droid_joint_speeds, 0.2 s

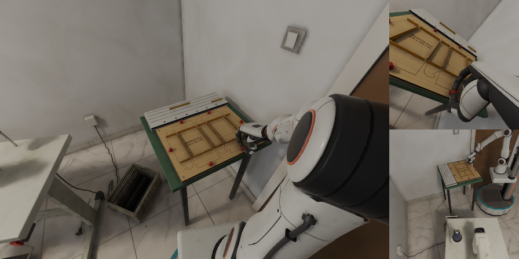R joints 36 0 133 47 36 -100, 484 -168 820, 0 0 -100, 98 17 0, 0, tips 24 52 153, 28 81 156, 9 64 89, -14 61 79, -31 59 72. Torso joints 390. Base. Head -8 45. Camera 20 144 1459, 70 -10 -71, -14 -99 0

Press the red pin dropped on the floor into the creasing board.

[0.01, 0.06, 0.01, 0.12, -0.04, -0.12, 1.00, -0.007, 0.000, -0.002, 0.000, 0.000, 0.000, 0.000, 0.000, 0.000, 0.000, 0.000, 0.000, 0.000, 0.000, 0.000, -0.001, 0.000, 0.000, 0.00, 0.00, 0.00]
